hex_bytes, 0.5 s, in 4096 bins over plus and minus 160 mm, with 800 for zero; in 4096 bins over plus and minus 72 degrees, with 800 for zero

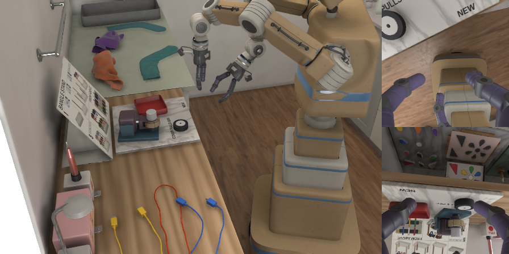R 75 819 1366, -63 74 -22, 32 0 -95, 71, tips 0 -44 146, 0 43 146. L 13 755 1352, 0 100 0, 20 0 98, 50, tips 0 33 146, 0 -33 147. Base. Camera 1711, -2 58 81, 100 4 0

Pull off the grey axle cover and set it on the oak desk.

7FE8088018008008006FC8008008008008008007FF7F97FE8008008009AD800800800800800800C69BBB80B
